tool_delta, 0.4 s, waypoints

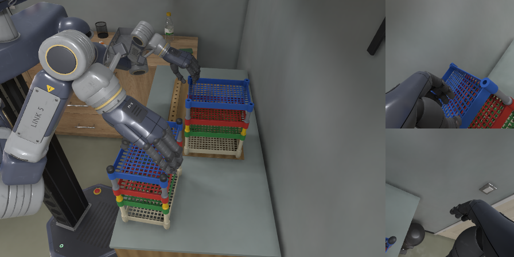R -71 420 348, 0 100 0, 95 0 -30, 96, tips 15 -12 123, 21 106 124, 4 106 125, -13 107 122, -28 104 102. L 7 589 852, 37 93 4, -86 33 39, 31, tips 15 -24 125, 21 -71 126, 4 -68 125, -12 -66 121, -27 -70 109. Base. Camera 945, 3 71 71, 100 -4 0

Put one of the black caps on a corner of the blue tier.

R500500500500500500500 L500500500500500500565t500536498i503466498m502462500r502527446l505531454 B500500500
